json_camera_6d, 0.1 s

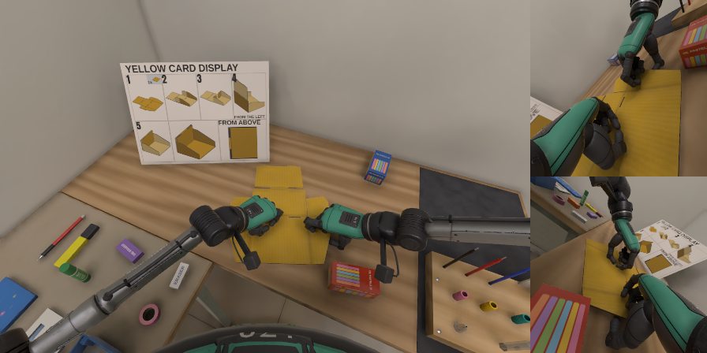R 145 158 609, -20 52 83, -85 -51 12, 26, tips 17 18 107, 16 75 107, 6 44 74, -10 40 66, -21 39 60. L 11 135 631, 16 51 85, -74 63 -24, 0, tips 18 -38 106, 19 -56 108, 6 -43 75, -10 -40 66, -21 -39 60. Base. Head 0 49. Camera 575, 0 -63 -78
{"right": {"position": [0.145, 0.158, 0.609], "rotation": [-0.485, 0.685, -0.544, -0.852, -0.511, 0.115], "gripper": 0.026, "thumb": [0.017, 0.018, 0.107], "index": [0.016, 0.075, 0.107], "middle": [0.006, 0.044, 0.074], "ring": [-0.010, 0.040, 0.066], "little": [-0.021, 0.039, 0.060]}, "left": {"position": [0.011, 0.135, 0.631], "rotation": [0.654, 0.590, -0.474, -0.740, 0.630, -0.237], "gripper": 0.000, "thumb": [0.018, -0.038, 0.106], "index": [0.019, -0.056, 0.108], "middle": [0.006, -0.043, 0.075], "ring": [-0.010, -0.040, 0.066], "little": [-0.021, -0.039, 0.060]}, "base": [0.000, 0.000, 0.000], "head": [0.001, 0.852]}

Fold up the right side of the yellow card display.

{"right": {"position": [0.136, 0.156, 0.609], "rotation": [-0.484, 0.683, -0.546, -0.846, -0.525, 0.094], "gripper": 0.026, "thumb": [0.017, 0.018, 0.106], "index": [0.016, 0.076, 0.108], "middle": [0.006, 0.044, 0.074], "ring": [-0.010, 0.040, 0.066], "little": [-0.021, 0.039, 0.060]}, "left": {"position": [0.011, 0.145, 0.640], "rotation": [0.654, 0.588, -0.476, -0.739, 0.630, -0.237], "gripper": 0.002, "thumb": [0.019, -0.033, 0.110], "index": [0.019, -0.056, 0.108], "middle": [0.006, -0.044, 0.074], "ring": [-0.010, -0.040, 0.066], "little": [-0.021, -0.039, 0.060]}, "base": [0.000, 0.000, 0.000], "head": [0.001, 0.851]}
